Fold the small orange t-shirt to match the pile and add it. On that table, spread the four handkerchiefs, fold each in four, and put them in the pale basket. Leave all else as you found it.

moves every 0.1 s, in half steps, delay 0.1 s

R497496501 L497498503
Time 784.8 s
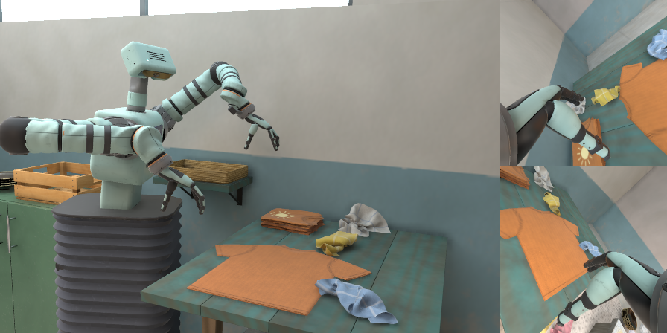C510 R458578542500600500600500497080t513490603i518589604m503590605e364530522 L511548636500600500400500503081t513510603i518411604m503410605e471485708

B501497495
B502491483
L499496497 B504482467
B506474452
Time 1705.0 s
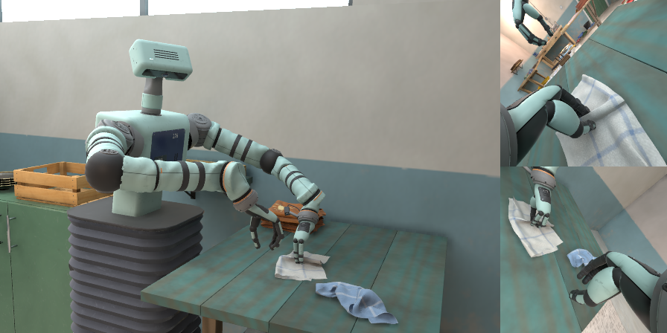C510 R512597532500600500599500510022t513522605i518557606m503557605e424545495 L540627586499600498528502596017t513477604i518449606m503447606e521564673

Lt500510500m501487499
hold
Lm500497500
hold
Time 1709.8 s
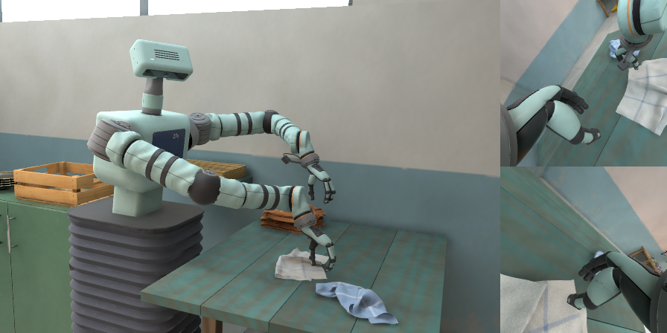C510 R554622564500600500572500431036t512515605i518564606m503564605e471563545 L559587621500600500426500567040t513487604i518435606m504434605e519530707

R499508497
R500514496502500501500
R500516496
R500516494
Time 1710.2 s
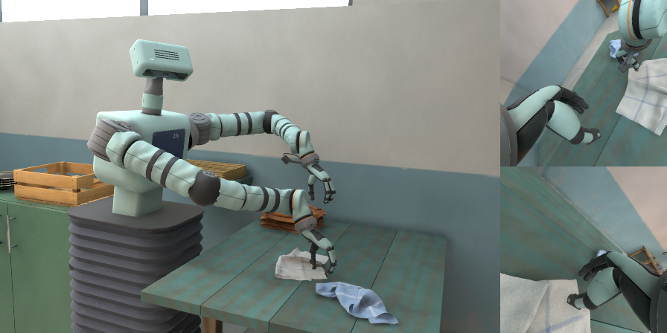C510 R554625563500600501572501431036t512515605i518564606m503564605e471565547 L559587621500600500426500567040t513487604i518435606m504434605e519530707

R501514496499500502500
R501510498501500503500
R499504497
Ri500501500
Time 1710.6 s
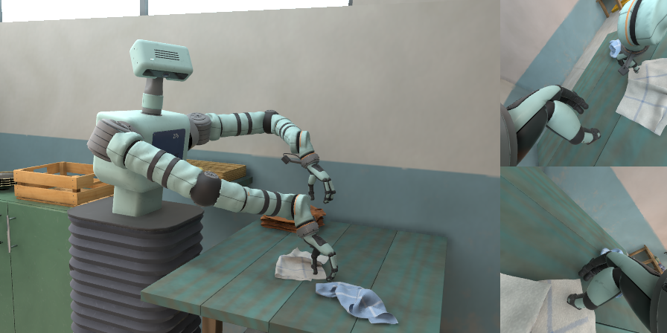C510 R555628563499600501572502430036t512515605i518563605m503564605e472565549 L559587621500600500426500567040t513487604i518435606m504434605e519530707

hold
hold
R496500500t500505500i500495500m500495500
R493500502
Rt500505500i500495500m500495500
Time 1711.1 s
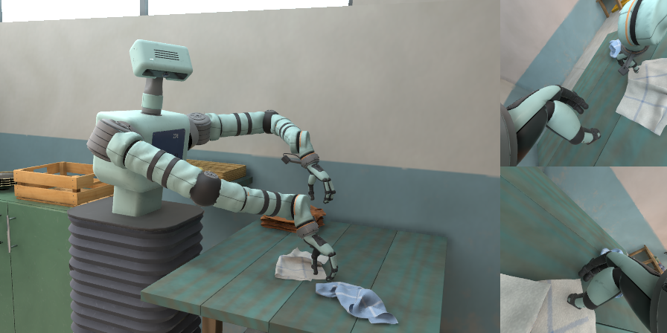C510 R555628563499600501572501430031t513518605i518562606m503561605e472565549 L559587621500600500426500567040t513487604i518435606m504434605e519530706

R493500502t500505500i500494500m500495500
Rt500505500i500494500m500495500
R495500502t500505500i500493500m500495500
R492500503t500505500i500493499m500495500
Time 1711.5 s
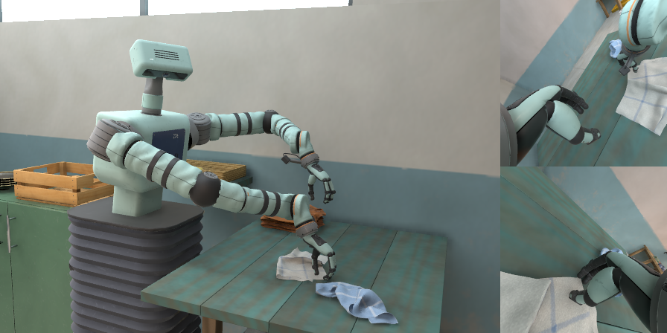C510 R555628563499600501572501430020t513523605i518557606m503555605e471565549 L559587621500600500426500567040t513487604i518435606m504434605e519530706

Rt500504500i500492499m500495500
R493500502t500505500i500493500m500495500
R495500502t500505500i500495500m500495500
R496500500t500505500i500494500m500495500
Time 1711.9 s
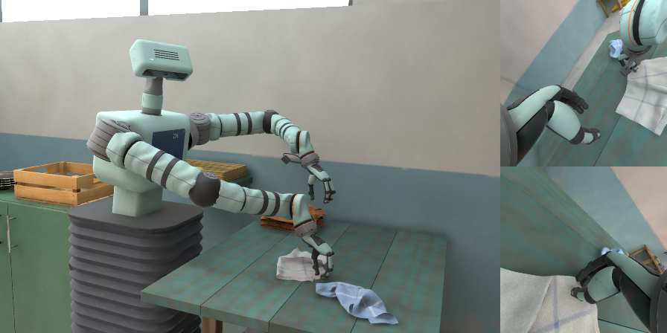C510 R554628564499600501572502431008t513528605i518549606m503549605e471566548 L559587621500600500426500567040t513487604i518435606m504434605e519530706

R495500502t500506500i500493500m500495500
Rt500506500i500494500m500494500
R494500500t500507499i500493498m500494499
R494500500t500507499m500494499
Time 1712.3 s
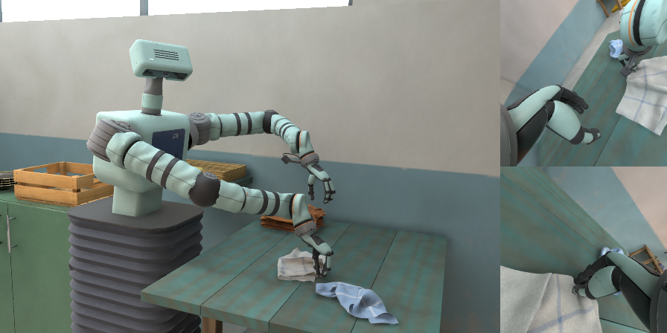C510 R554628564498600501572502431000t512532605i518542606m503542606e471566548 L559587621500600500426500567040t513487604i518435606m504434605e519530706

Rm500499499
R496500500t501509497i499494498m500498499
Rt501512496i499494497m501496498
Ri499495498
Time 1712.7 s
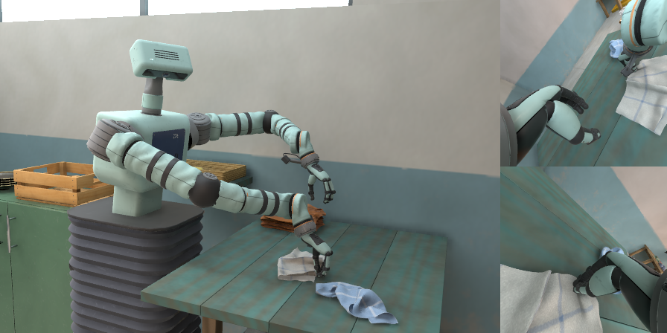C510 R554628565498600501572502431000t511534605i518538604m503541605e471566548 L559587621500600500426500567040t513487604i518435606m504434605e519530706

hold
hold
R494490500
R491480501e502490490
R493474502e502486490
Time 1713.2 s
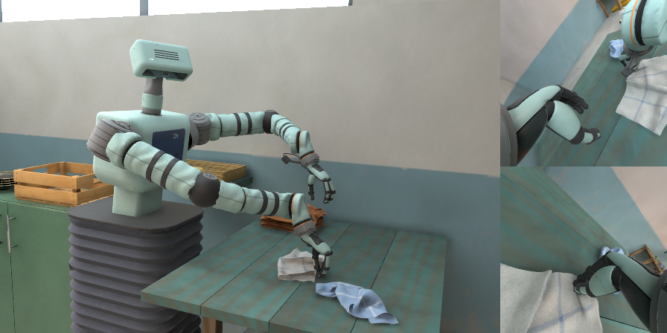C510 R553627565498600501572502431000t511535605i518538604m504541606e471565546 L559587621500600500426500567040t513487604i518435606m504434605e519530706

R492474503e503490493
R490474503t503510497e500492494
R491474501e500492494
R493474502
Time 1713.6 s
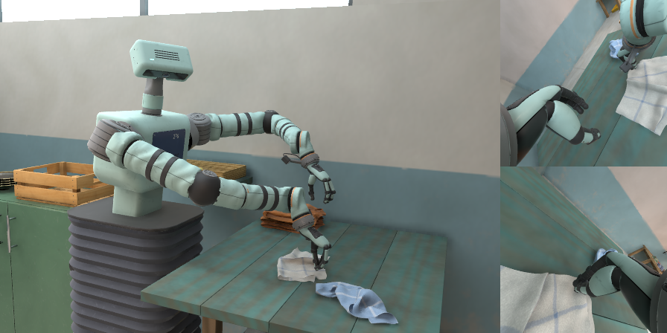C510 R552622565499600501572502431000t511535605i518538604m504540605e471563544 L559587621500600500426500567040t513487604i518435606m504434605e519530707

R492474503t502501500i499503501m500501500
R493474502
R493476502
R495484502t502503499
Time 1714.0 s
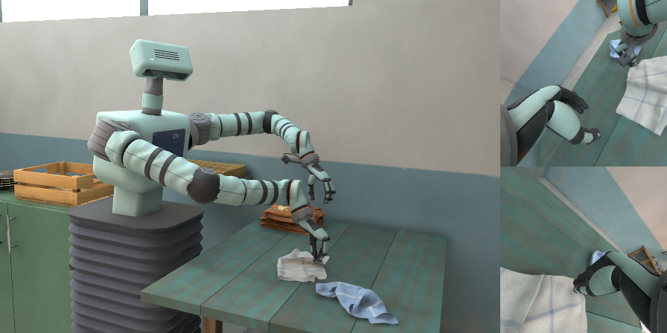C510 R551617566499600501572502431000t511534605i518541605m504542606e471561542 L559587621500600500426500567040t513487604i518435606m504434605e519530707

hold
hold
R496498499t502504499i500499500
hold
Rt501503499
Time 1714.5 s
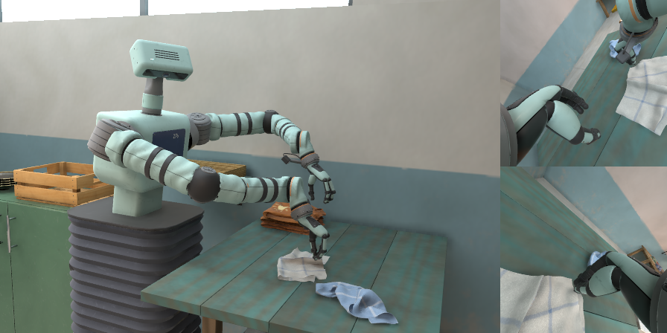C510 R551616566498600501572502431000t511535605i518542605m504542605e471561542 L559587621500600500426500567040t513487604i518435606m504434605e519530707

Rt501503499
Rm500499499
Rt501504499
hold
hold
hold
hold
Rt501503499
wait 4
Ri500499499
hold
Rt501504498i500499499
Ri500498499m500498499
R496496499501498498500t501503499i500499500m500499500
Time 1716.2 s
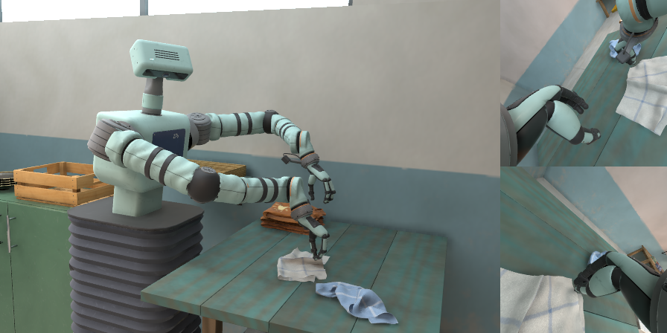C510 R551616566498600501572502431000t511536604i518542605m504542605e471561542 L559587621500600500426500567040t513487604i518435606m504434605e519530707

R496498499501492498500t501494501i501508502m500507501
R495498496500484500500t501482501i501517502m500515501
R494498493498476499500t501477500i500524501m500518500
R494500493498470499500i499517499m500517499
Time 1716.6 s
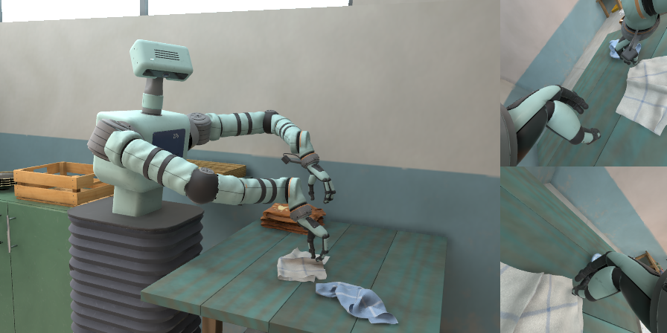C510 R551616565499600500580501439022t512521605i519558607m504555606e469561538 L559587621500600500426500567040t513487604i518435606m504434605e519530707

R494500493500468500500t500491499
R493500495501468498500i500502499
R493500495501470498500i500500499
R494500493500470500500
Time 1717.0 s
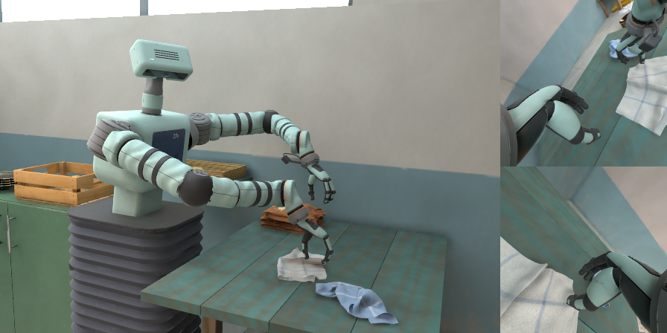C510 R550617564500600500592500460040t512513604i518566605m504565605e466562532 L559587621500600500426500567040t513487604i518435606m504434605e519530707

R494500493500468500500
R494500493500468500500t500501500e491492479
R494500493503470499500
R496498494503472499500
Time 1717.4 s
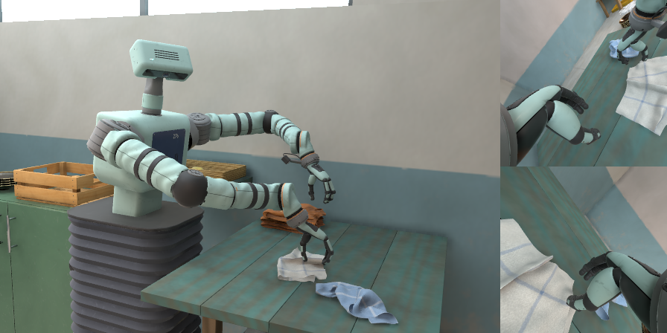C510 R549618563500600500599500484040t512513604i518566605m504566605e464561527 L559587621500600500426500567040t513487604i518435606m504434605e519530707

R495498496500478500500
R495498496500486500500
hold
R498498499500498500500
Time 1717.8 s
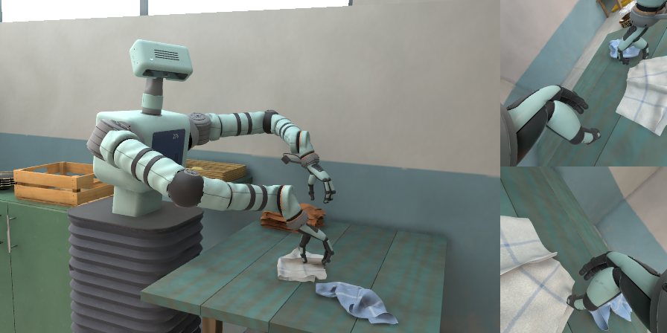C510 R549618562500600500600500496039t512513604i518566605m504566605e462560525 L559587621500600500426500567040t513487604i518435606m504434605e519530707

hold
R497496501
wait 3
R497498501
hold
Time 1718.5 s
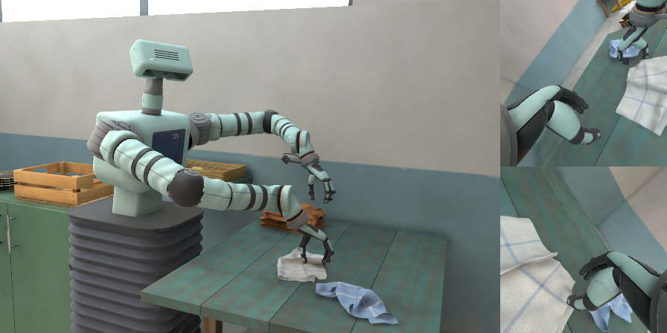C510 R549618563500600500600500496039t512513604i518566605m504566605e463560525 L559587621500600500426500567040t513487604i518435606m504434605e519530707

hold
R496510499500498500500
R494522498500496500500
R494530500500496500500
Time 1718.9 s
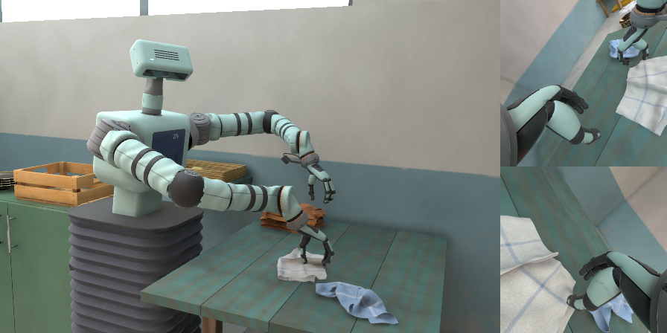C510 R549620563500600500600500497039t512513604i518566605m504566605e462562526 L559587621500600500426500567040t513487604i518435606m504434605e519530707

R496532500501496498500
R498528499
R498520499500498500500
R496510499
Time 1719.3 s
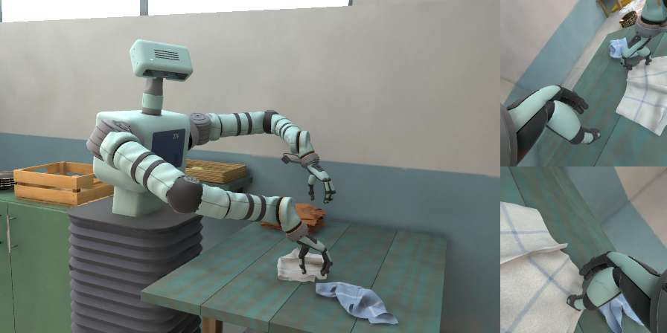C510 R549627563500600500600500499039t512513604i518566605m504566605e462565528 L559587621500600500426500567040t513487604i518435606m504434605e519530707

R496502500
hold
R498500499
Rt501499501
Rm500500501
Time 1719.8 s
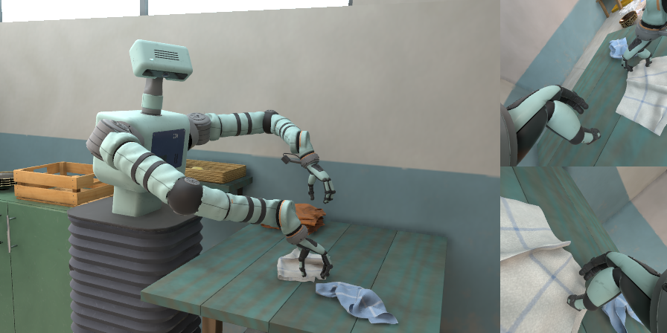C510 R549628563500600500600500500039t512514605i518566605m504566605e462566528 L559587621500600500426500567040t513487604i518435606m504434605e519530706

Rt501502500i500498500m500498500
Rt501505500i500495500m500495500
Rm500495500
Ri500496500m500495500
Rt500505500i500496500m500495500
